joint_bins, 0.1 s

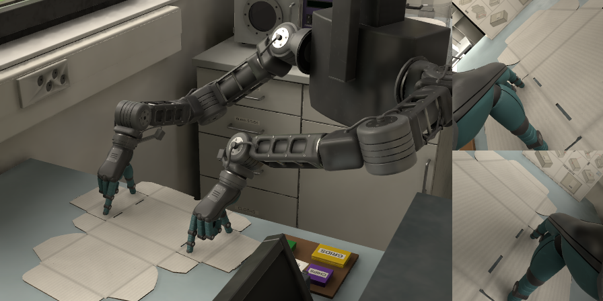R joints 30 40 -24 96 49 -71 -1, 608 -277 13, 0 0 -100, 91 41 0, 73, tips 14 -13 123, 15 105 124, 6 44 74, -10 40 66. L joints 91 22 -109 104 48 -73 99, 534 10 12, 0 0 -100, -100 -7 0, 73, tips 15 13 123, 15 -107 123, 6 -44 74, -10 -40 66. Torso joints 271. Base. Camera 1294 1048 859, -55 -71 -43, -79 62 -1

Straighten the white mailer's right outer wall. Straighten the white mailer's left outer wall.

120 133 132 137 126 128 136 187 129 128 128 128 128 128 128 128 128 128 128 128 128 128 128 129 128 130 125 188 128 128 128 128 128 128 128 128 128 128 128 128 128 128 128 128
